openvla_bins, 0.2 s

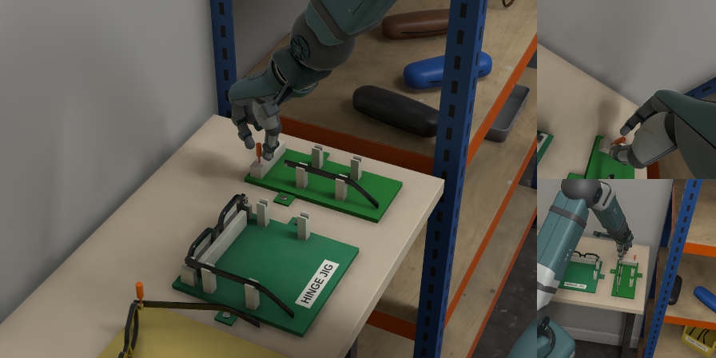R -14 -46 1226, 6 77 63, -68 -43 59, 10, tips 15 29 125, 16 64 126, 7 44 74. Camera 775, -3 -79 -62

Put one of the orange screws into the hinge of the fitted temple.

128 128 128 128 128 128 10 128 132 128 128 123 128 128 128 128
